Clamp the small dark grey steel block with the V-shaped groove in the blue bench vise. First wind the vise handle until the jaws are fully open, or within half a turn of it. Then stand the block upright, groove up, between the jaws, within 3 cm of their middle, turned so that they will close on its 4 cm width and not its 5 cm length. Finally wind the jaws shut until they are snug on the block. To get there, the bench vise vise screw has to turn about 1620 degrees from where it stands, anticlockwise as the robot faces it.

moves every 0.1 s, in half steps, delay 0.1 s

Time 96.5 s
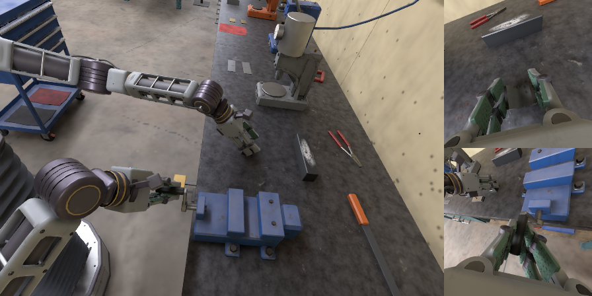C547 R482625329553570548497558419017e398629229 L541641390571571498497500400049e407617426

R498584520
R498588483
R495582448
R494552415 L498496498
R496518397 L499496496
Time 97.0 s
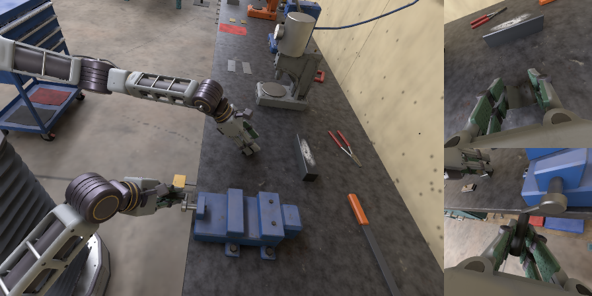C547 R482647332552570549498558419016e389636226 L541641390571571498497500400049e407617426

R498480399 L497496495
R497448411
R498422442 L496496501
R500408473
R502402511 L498496502
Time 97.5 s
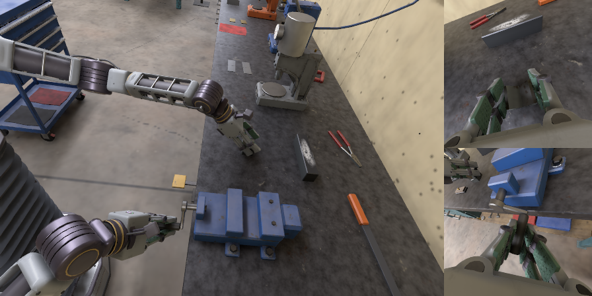C547 R481639312551571549496558419017e387631215 L542641390571571498496500400049e407617426

R503408544
R501436578 L498496500
R502468601
R502508601
R501540590 L497496505
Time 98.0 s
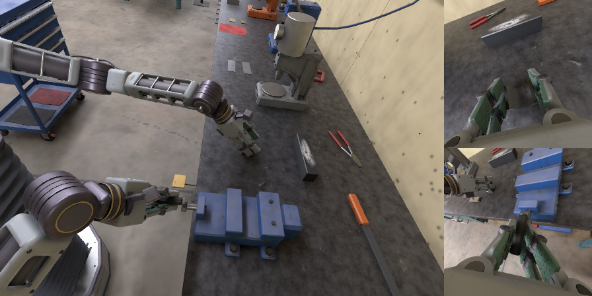C547 R482623323553570548496558419017e396627224 L541641389571571498497500400049e407617426

R498568557 L498496500500502500500
R498584526
R497588487
R496584452
R495556419 L497496497
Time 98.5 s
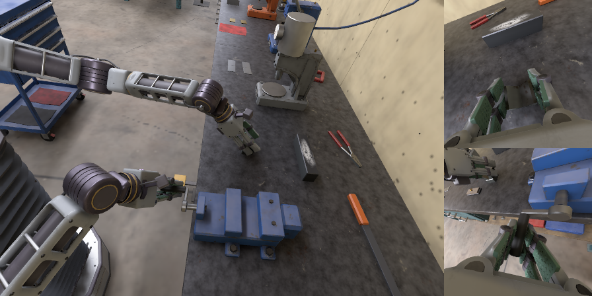C547 R482641337552570549498559419016e395633232 L542641390571571497496500400049e407617426

R496526399
R496484397 L497496495
R496452407e481472437
R497424438e503464460 L496496499
R499408467
